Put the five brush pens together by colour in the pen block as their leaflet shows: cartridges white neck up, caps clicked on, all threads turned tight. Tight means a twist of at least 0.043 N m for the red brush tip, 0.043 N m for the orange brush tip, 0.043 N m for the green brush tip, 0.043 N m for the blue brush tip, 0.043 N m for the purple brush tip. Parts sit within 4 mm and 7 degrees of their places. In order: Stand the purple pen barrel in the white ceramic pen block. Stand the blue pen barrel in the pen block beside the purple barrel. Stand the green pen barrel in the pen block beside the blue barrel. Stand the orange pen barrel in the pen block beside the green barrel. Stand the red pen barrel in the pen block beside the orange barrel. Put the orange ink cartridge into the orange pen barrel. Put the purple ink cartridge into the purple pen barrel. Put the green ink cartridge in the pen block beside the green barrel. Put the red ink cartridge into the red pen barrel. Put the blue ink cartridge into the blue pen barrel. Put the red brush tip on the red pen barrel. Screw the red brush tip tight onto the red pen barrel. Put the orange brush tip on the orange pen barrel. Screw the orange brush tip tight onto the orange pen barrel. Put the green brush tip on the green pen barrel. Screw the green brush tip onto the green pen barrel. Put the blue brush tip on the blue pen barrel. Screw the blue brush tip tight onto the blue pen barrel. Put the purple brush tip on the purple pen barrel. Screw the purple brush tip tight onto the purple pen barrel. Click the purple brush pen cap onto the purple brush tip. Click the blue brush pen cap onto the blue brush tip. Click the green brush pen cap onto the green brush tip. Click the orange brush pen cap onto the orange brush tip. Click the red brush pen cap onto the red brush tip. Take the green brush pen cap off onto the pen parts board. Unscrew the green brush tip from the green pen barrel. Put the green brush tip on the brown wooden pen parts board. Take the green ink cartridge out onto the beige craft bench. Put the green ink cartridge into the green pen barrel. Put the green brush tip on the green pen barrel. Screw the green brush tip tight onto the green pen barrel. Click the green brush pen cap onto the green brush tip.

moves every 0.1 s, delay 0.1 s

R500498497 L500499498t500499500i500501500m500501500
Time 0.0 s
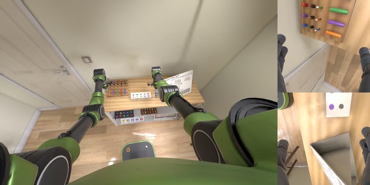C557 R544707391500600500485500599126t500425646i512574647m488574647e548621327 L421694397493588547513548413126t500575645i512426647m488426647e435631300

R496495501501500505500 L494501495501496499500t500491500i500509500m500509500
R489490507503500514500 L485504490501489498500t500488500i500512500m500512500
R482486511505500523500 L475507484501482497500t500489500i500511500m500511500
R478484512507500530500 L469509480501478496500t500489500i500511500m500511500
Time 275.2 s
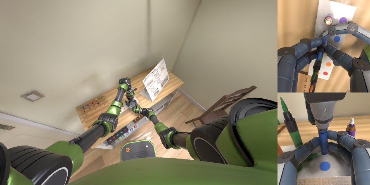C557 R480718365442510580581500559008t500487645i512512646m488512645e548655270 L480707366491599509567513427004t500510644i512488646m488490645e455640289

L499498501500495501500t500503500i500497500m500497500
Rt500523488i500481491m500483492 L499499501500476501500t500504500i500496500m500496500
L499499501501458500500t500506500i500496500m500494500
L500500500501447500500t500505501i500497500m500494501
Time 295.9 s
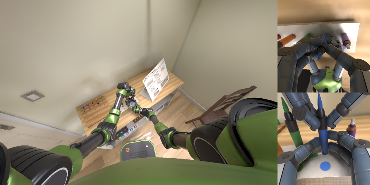C557 R480718366442510580581500559008t500488645i512512646m488513645e548655270 L480707367487599496592513537005t500511645i512488646m488489646e453647278

L500499497499557500500t500491496i500509496m500506497
L500499497499557500500t500490496
L500499497499558500500i500510496m500507497
L499499497498555500500t500494498i500506498m500504499
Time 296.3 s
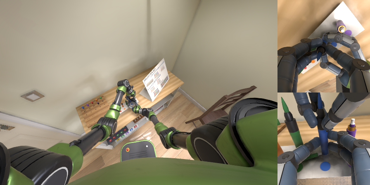C557 R480718366442510580581499559008t500488645i512512646m488512645e548655270 L480707366487599505593514467004t500510644i512489646m488490645e454643285

L499499498498540500500t500498499i500502499m500501499
L499498499499523500500t500501500i500499500m500499500
L500498500500507500500t500503500i500499500m500497500
L499498500500495500500t500504500i500498500m500495501
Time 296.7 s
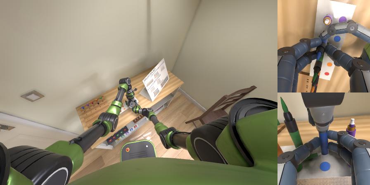C557 R480718365442510581581500559008t500488645i512513646m488512645e548655270 L480707366491599509563513423005t500511644i512487647m488490645e456640290

L500498501500475500500t500504500i500497499m500494500
L500499501501458500500t500506501i500495500m500492501
L500499500501447500500t500505501m500495501
L500500499501443499500
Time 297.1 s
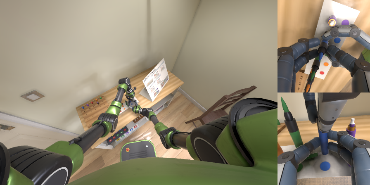C557 R480718365442510580581500559008t500488645i512512646m488512645e548655270 L480707367489599507580513441015t500516645i512484646m488484645e455641288

L501499500501443499500
L501500500501443499500t500501500
L500499500502443500500
L500499500502443500500t500498500i500503500m500503500
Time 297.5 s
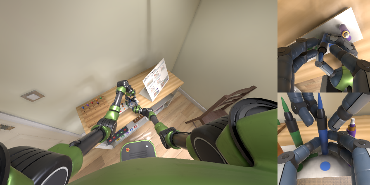C557 R480718365441510580581500559008t500488645i512512646m488513645e548655270 L480707367487599500599513499020t500519645i512482647m488482646e453645281

L500499500502443500500t500496499i500503499m500502499
L500499500502445499500t500497500i500503500m500503500
L500499501502460499500t500496500i500505500m500504500
L501500500501477499500t500496501
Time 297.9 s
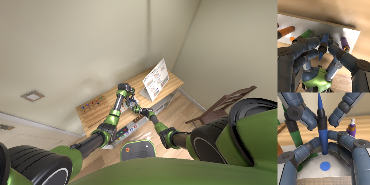C557 R480718366441510580581500559008t500488645i512512646m488513645e548655270 L479707367490599492569513571015t500517645i512484646m488484646e453648275

Rm500483493 L501500500500490500500t500496500i500505500m500504500
Lt500495500i500502500m500504500
L500499499t500495500i500499500m500504500
Lt500500499m500502500
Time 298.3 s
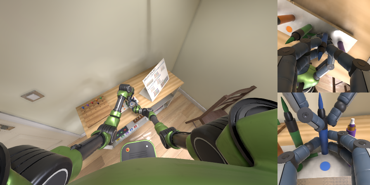C557 R480718366442510580581500559008t500488645i512513646m488513645e548655270 L480707368493599490552512584008t500512646i512487647m488488646e454648274

Lt500496498i500506498m500503499
L500499499500502500500t500492496i500510497m500506497
L500499499500510500500t500492497i500508497
L501499499500521500500t500492496i500508497
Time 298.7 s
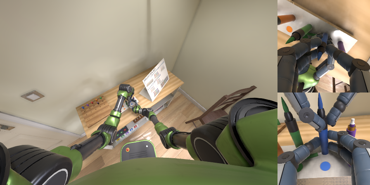C557 R480718366442510580581500559008t500488645i512513646m488513645e548655270 L480707368493599490553512584005t500511645i512488647m488489646e454648274

L501500498500533500500
L501499497500541500500m500505498
L501499497499545500500
L501499497499547500500t500492497
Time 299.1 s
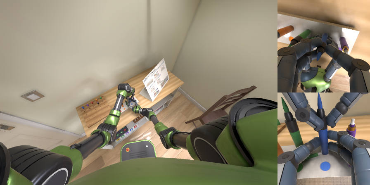C557 R480718365442510580581500559008t500488645i512512646m488513645e548655270 L480707367489599493579512560003t500510644i512488646m488490645e453648276

L501499498499547500500t500493497m500502499
L500499498499546500500m500501500
L500498498499541500500t500492497i500510496
L500499498500533500500t500491496i500512495m500501499
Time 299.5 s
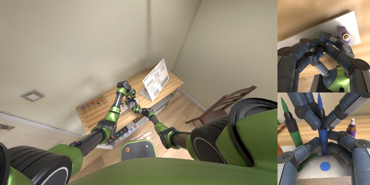C557 R480718366442510581581500559008t500488645i512512646m488512645e548655270 L480707367487599499598513513003t500510644i512487647m488493645e453645281

L500499499500520500500t500490496i500514494m500501499
Li500515494m500501499
L500498499t500494498i500509497
L500498499500501500500t500493497i500510496m500501500
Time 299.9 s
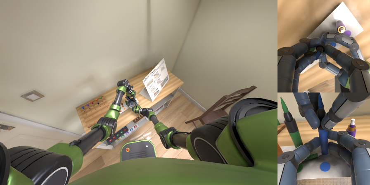C557 R480718366442510581581500559008t500488645i512513646m488512645e548655270 L480707366487599503596513477001t500508644i512487647m488494644e454644284

Lt500492497i500511496m500502500
Lt500490495i500513495m500503499
L500499499500503500500t500490496
L499499499500516500500
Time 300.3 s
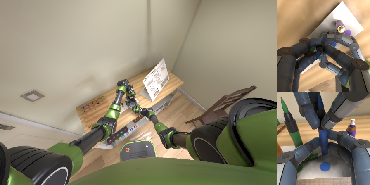C557 R480718366442510581581500559008t500488645i512513646m488512645e548655270 L480707366487599503596513476001t500508644i512486647m488495644e454644284

L499499498499532500500
L499499498499543500500
L499499498499545500500
L500498498499535500500i500514495m500499501
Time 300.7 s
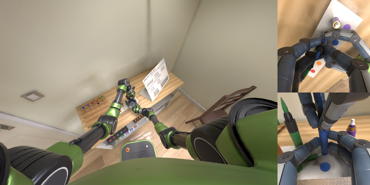C557 R480718366442510581581500559008t500488645i512513646m488512645e548655270 L480707366489599507584513447000t500508644i512486647m488497643e455642287

L500498498499522500500t500493497i500511496m500498501
L499499499500509501500t500498499i500504499m500498501
L498499500500500501500t500501500i500499500m500497501
L498499500500496500500t500503500i500498499m500495501
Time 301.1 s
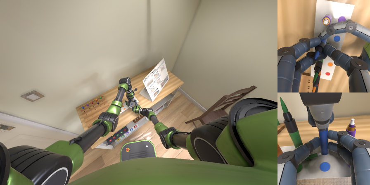C557 R480718366442510581581500559008t500488645i512513646m488512645e548655270 L480707366492599509562513423000t500508644i512485648m488500642e456640290

L499499500500492500500t500503500i500497499m500493501
L500499500501477500500t500504500i500497499m500492502
L500499500501459500500t500509500i500495499m500485504
L500499500501447500500t500508501i500497499m500481505
